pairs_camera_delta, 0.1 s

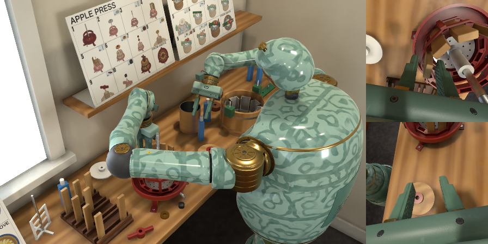R 68 -29 1514, -27 96 -4, -91 -25 32, 41. L -137 100 1384, 0 81 59, 78 37 -51, 28. Base. Camera 1057, 1 -81 -59

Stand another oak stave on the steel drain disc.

R: position x=+0 y=+0 z=+0 | L: position x=+0 y=-6 z=-4 | base forward=+0 left=+0 turn_left=+0.0
